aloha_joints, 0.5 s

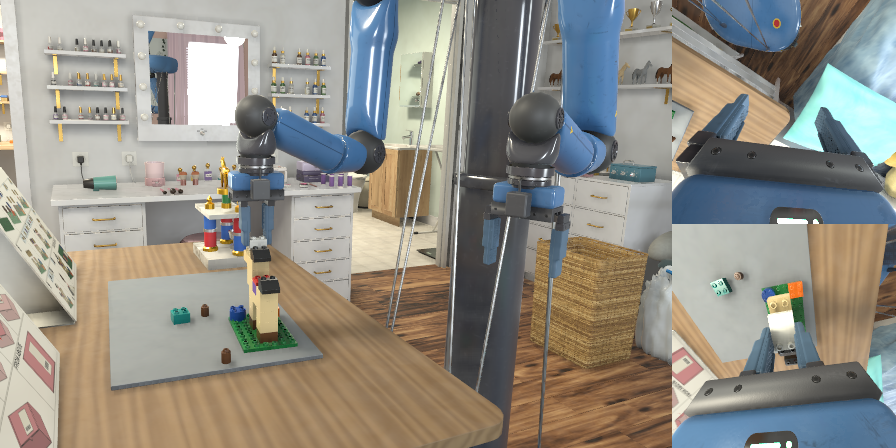R joints 2 -3 114 0 -111 -62, 405 -226 182, 0 0 -100, -87 50 0, 30. L joints 1 -29 136 0 -107 -1, 251 220 193, 0 0 -100, 0 100 0, 94. Torso joints 828. Base. Camera 1091 535 424, -75 -62 -20, -64 77 3
[0.023, -0.507, 2.382, 0.000, -1.875, -0.023, 1.00, 0.029, -0.058, 1.990, -0.002, -1.935, -1.079, 0.32, 0.828, 0.000, 0.000, 0.000]

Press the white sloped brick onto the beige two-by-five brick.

[0.022, -0.506, 2.381, 0.000, -1.875, -0.023, 1.00, 0.026, -0.063, 1.958, -0.002, -1.898, -1.076, 0.00, 0.828, 0.000, 0.000, 0.000]
